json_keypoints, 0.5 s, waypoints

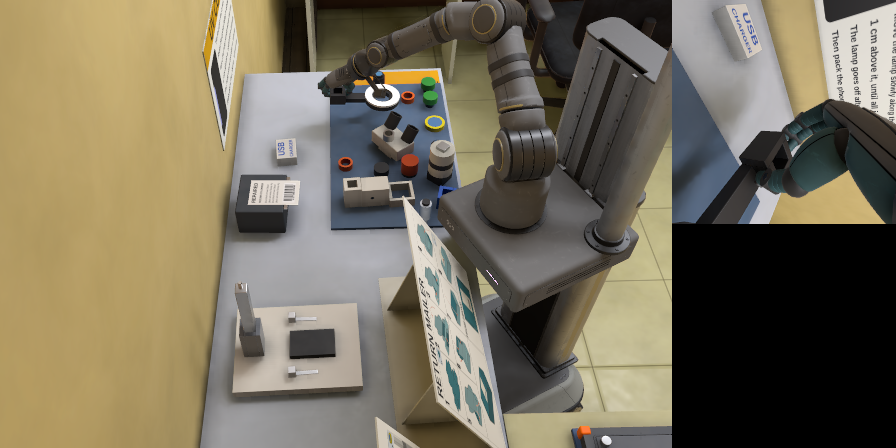R 191 -549 102, -18 -43 -88, 92 -40 0, 34, tips 14 15 105, 17 62 105, 4 61 105. Base. Camera 792 702 1225, -27 -59 -76, -89 45 -3
{"arm": {"points": [213.6, -497.5, 208.3, 166.8, -538.6, 102.2, 216.1, -560.0, 102.4], "thumb": [14.4, 15.2, 104.6], "index": [16.5, 61.6, 105.1], "middle": [3.6, 61.5, 104.8]}, "base": [0.0, 0.0, 0.000]}

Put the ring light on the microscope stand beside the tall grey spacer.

{"arm": {"points": [325.3, -456.1, 267.5, 284.3, -499.6, 161.6, 319.9, -515.4, 161.5], "thumb": [14.4, 50.2, 91.6], "index": [16.6, 38.9, 98.1], "middle": [4.1, 49.4, 100.9]}, "base": [-0.1, 0.0, 0.000]}
